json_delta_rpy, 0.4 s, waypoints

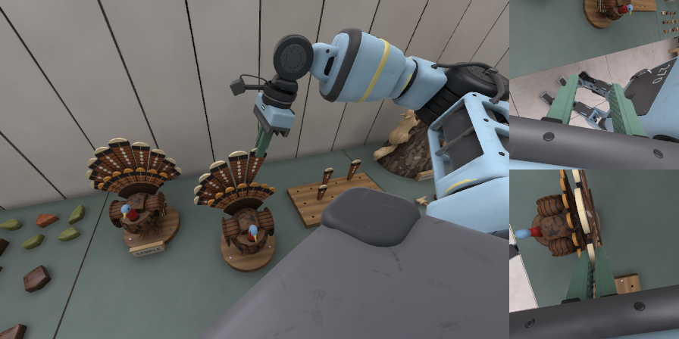R 435 -311 301, 12 26 -96, 91 -42 0, 5. L 329 257 410, 0 -70 -71, -72 -49 48, 37. Base. Head -40 42. Camera 146 -54 582, 57 -48 -66, -64 -77 0

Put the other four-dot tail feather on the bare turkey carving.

{"right": {"position": {"x": 0.4, "y": 1.5, "z": -5.4}, "grip": 0.00}, "left": {"position": {"x": 0.1, "y": 0.0, "z": 0.0}}, "base": {"forward": 0.0, "left": 0.1, "turn_left": 0.0}}
